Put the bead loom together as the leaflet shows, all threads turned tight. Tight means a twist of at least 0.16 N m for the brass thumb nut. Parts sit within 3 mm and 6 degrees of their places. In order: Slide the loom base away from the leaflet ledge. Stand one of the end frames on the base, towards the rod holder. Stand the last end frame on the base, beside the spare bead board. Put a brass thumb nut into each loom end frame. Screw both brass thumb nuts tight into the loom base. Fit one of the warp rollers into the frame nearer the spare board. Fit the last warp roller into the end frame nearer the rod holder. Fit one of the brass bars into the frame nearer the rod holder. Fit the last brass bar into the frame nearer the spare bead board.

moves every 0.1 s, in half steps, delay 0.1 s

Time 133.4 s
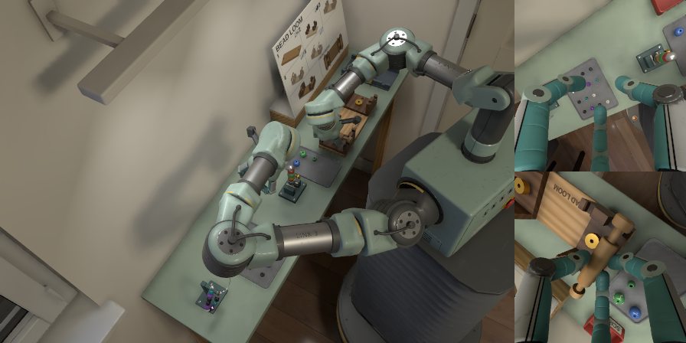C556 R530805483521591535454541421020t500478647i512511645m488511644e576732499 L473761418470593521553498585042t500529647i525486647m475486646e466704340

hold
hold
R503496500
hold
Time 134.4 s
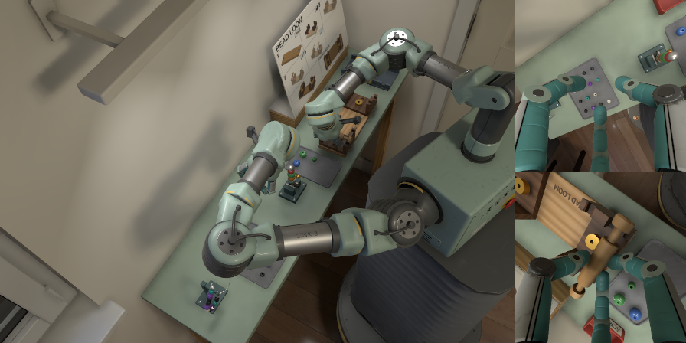C556 R531805483521591535453541421020t500478647i512511645m488511644e576732499 L473761418469593521553498585042t500529647i525486647m475486646e466704341

R504502498500502500500
R507508498500504500500
R508514497
R507520498
R504524498
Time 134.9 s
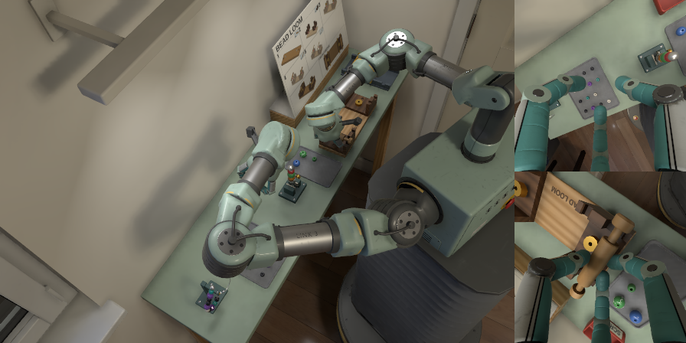C556 R531807483521591535452541422020t500478647i512511645m488511644e576734499 L473761418469593521553498585042t500529647i525486647m475486646e466704341

R503526500
R501524498
R501522498
hold
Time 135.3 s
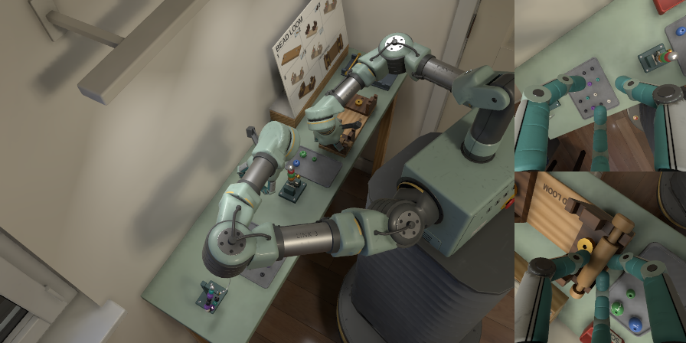C556 R531811483521591535452541422020t500478647i512511645m488511644e576737498 L473761418469593521553498585042t500529647i525486647m475486646e466704341

R503508500
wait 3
Rt500509497i498495499m501496499
Rt500503498i504498500m496499501
Rt500496499i510502502m490502502
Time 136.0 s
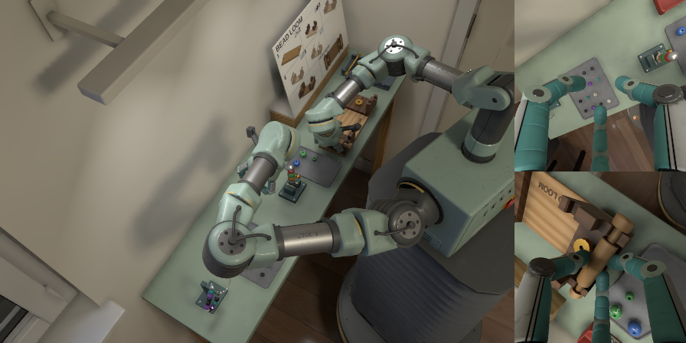C556 R531812483521591535452541422021t500478647i512511645m488511644e576738498 L473761418469593521553498585042t500529647i525486647m475486646e466704341

Rt500494499i512503502m488503502
Rt500494500i512504502m488503502
Rt500496500i507503501m493503501
Rt500499500i503501500m498501500
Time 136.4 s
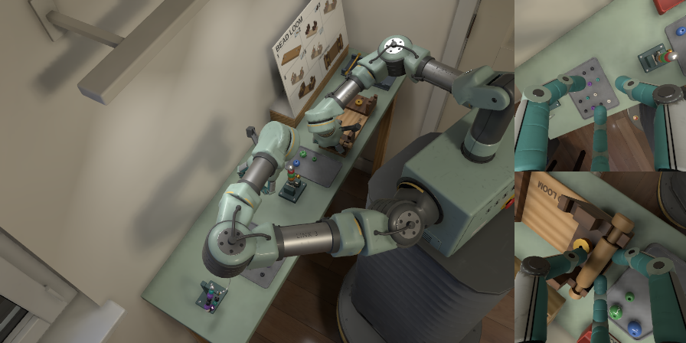C556 R531813483521591535452541422040t500472647i524514647m476514646e576738498 L473761418469593521553498585042t500529647i525486647m475486646e466704341

hold
R503486497i499500500m501500500
R500466494
R502440501499506507500t500499500i501501500m499501500
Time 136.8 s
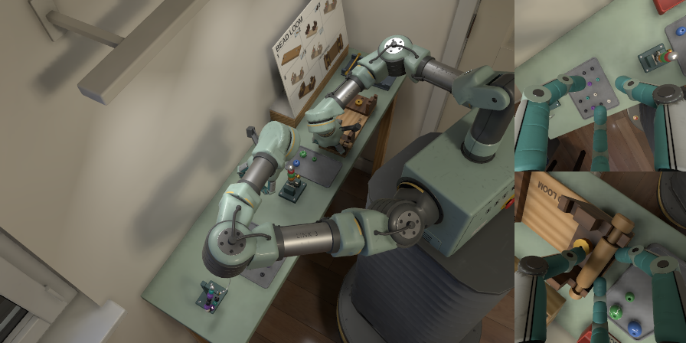C556 R531812483521591535452541422042t500471647i525515647m475514646e576737498 L473761418469593521553498585042t500529647i525486647m475486646e466704341

R508416515496518520500
R523412544493530542500
R540426576489538562500
R555446605489542577500
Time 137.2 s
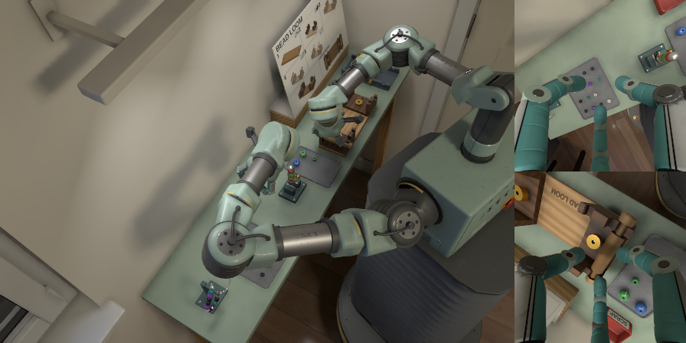C556 R532800486512594531439531427044t500470647i526515647m474515646e587731508 L473761418469593521553498585042t500529647i525486647m475486646e466704341

R565464624488546585500e725574587
R570474634492552577500
R572482643493558560500
R571486650495564540500
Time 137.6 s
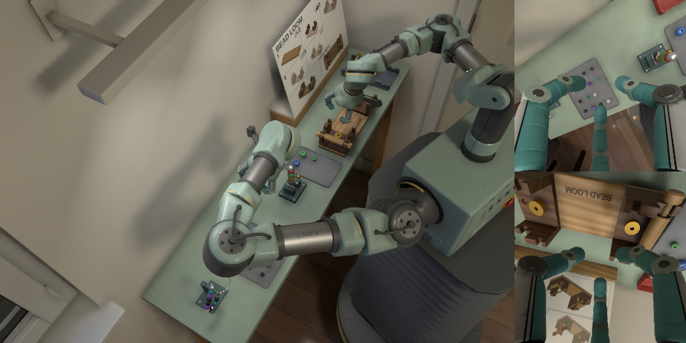C556 R541794507476593526416493447044t500470647i526515647m474515646e623743520 L473761419469593521553498585042t500529647i525486647m475486646e466704340

R572492653494566526500
R570498655493568518500 L501498498
R570504655491568511500
R567510652483568504500
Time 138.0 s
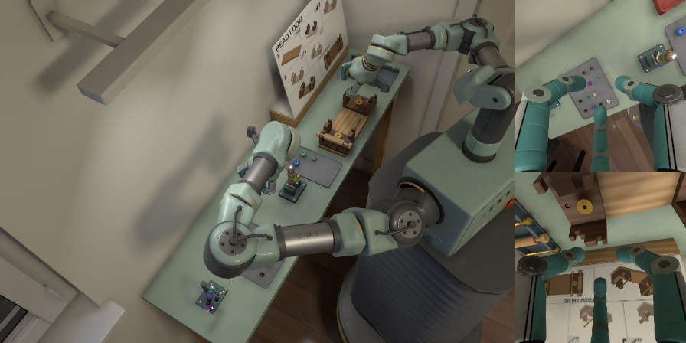C556 R552793533472590533404477482044t500470647i526515647m474515646e640747520 L473761418469593521553498585042t500529647i525486647m475486646e466704340

R564514647473566495500
R559520634462560492500e469474505
R547524617460552492500e451470505
R542530602461546496500e439480503
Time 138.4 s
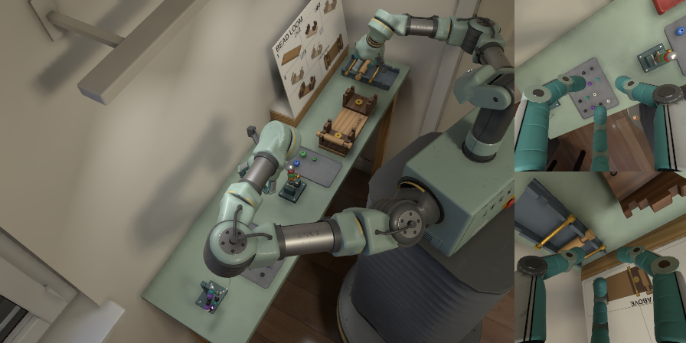C556 R563796557486596525405480522044t500470647i526515647m474515646e638744520 L473761418469593521553498585042t500529647i525486647m475486646e466704340

R534534587466542500500e430494498
R528542566473536504500
R518544544480530504500
R510532522
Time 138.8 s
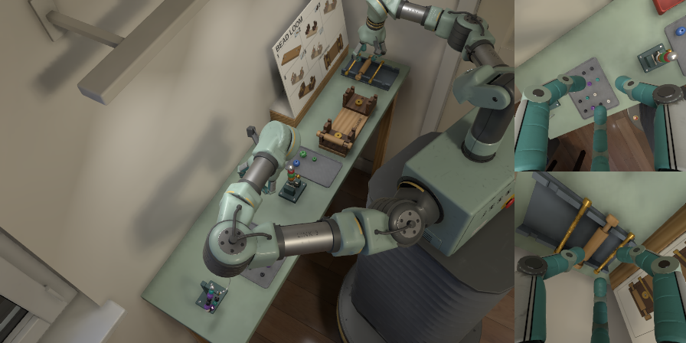C556 R568802571490599508413487547044t500470647i526515647m474515646e628744520 L473761418469593521553498585042t500529647i525486647m475486646e466704340

R505516507
hold
hold
hold
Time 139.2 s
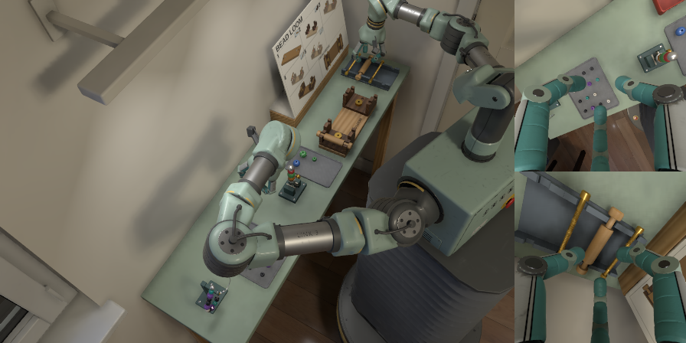C556 R569806573490599506416488552044t500470647i526515647m474515646e626745520 L473761418469593521553498585042t500529647i525486647m475486646e466704340

hold
R503498500500502500500
R501498498
hold
hold
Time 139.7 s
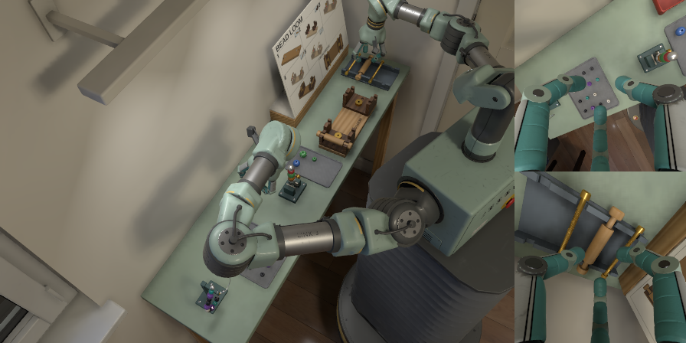C556 R569806573490599506416488553044t500470647i526515647m474515646e626745520 L473761418469593521553498585042t500529647i525486647m475486646e466704340

hold
R500512497
R500528497
R497550497502500501500
R496558499
